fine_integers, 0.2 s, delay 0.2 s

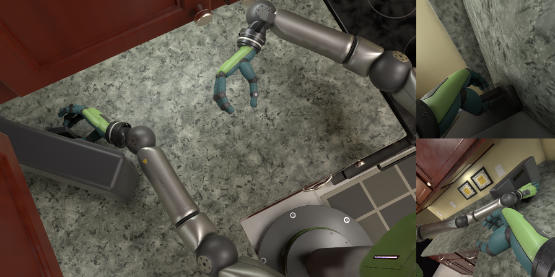R 562 39 1130, -85 44 -27, 44 89 7, 40, tips 15 19 124, 21 74 125, 4 74 126, -13 75 122, -28 77 109. L 840 380 971, 38 85 -36, -90 43 6, 36, tips 9 -24 124, 21 -75 125, 4 -76 125, -13 -98 122, -28 -100 105. Camera 363 323 2127, 19 -17 -97, -68 -74 0
56201,3858,112961,-3777,-18234,-3848,4039,1523,1889,12426,2113,7439,12527,420,7416,12563,-1279,7473,12186,-2772,7682,10928,83993,38014,97119,-10469,17362,7980,3569,911,-2443,12403,2122,-7471,12530,377,-7553,12529,-1250,-9760,12179,-2770,-9984,10472

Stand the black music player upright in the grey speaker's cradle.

56193,3862,112966,-3776,-18235,-3846,4062,1540,1848,12437,2110,7445,12524,424,7392,12534,-1284,7491,12190,-2779,7697,10927,81322,35307,97516,-10472,17355,7985,3518,897,-2395,12392,2120,-7446,12528,454,-7514,12450,-1245,-9758,12183,-2775,-9998,10466
